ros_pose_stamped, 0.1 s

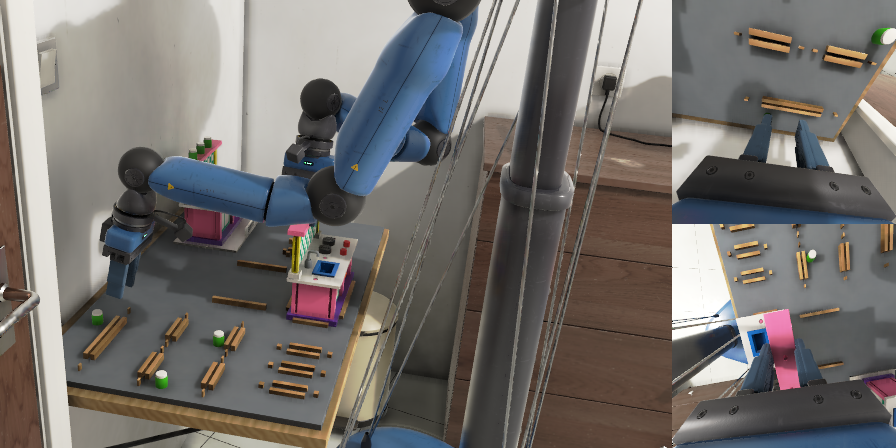R 299 56 967, 6 18 -98, 100 0 6, 31. L 577 253 878, 21 0 -98, 0 100 0, 34. Base. Camera 36 1354 1536, 14 -91 -40, -98 -18 7
right_pose: {position: {x: 0.2986, y: 0.0559, z: 0.9672}, orientation: {x: -0.703, y: -0.705, z: -0.084, w: 0.042}}
right_gripper: {position: 0.0313}
left_pose: {position: {x: 0.5766, y: 0.2526, z: 0.8783}, orientation: {x: -0.001, y: 0.995, z: 0.001, w: 0.104}}
left_gripper: {position: 0.0344}
base: {forward: 0.0000, left: 0.0000, turn_left: 0.000}

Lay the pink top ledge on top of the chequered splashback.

right_pose: {position: {x: 0.2984, y: 0.0573, z: 0.9649}, orientation: {x: -0.703, y: -0.705, z: -0.083, w: 0.041}}
right_gripper: {position: 0.0002}
left_pose: {position: {x: 0.5767, y: 0.2526, z: 0.8786}, orientation: {x: -0.001, y: 0.995, z: 0.001, w: 0.104}}
base: {forward: -0.0001, left: 0.0000, turn_left: 0.000}
